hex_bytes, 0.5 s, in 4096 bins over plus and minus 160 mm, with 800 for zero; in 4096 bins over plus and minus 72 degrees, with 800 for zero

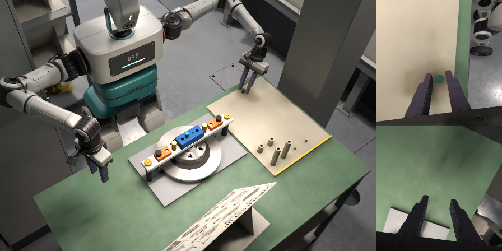R -266 1200 706, 0 100 0, -77 0 64, 45. L 311 1385 1294, -23 94 -26, -76 0 65, 28. Base. Camera 1414, 3 79 61, 100 -3 0

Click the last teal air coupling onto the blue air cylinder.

800800800800800800A61800800800800800800FFF800800800
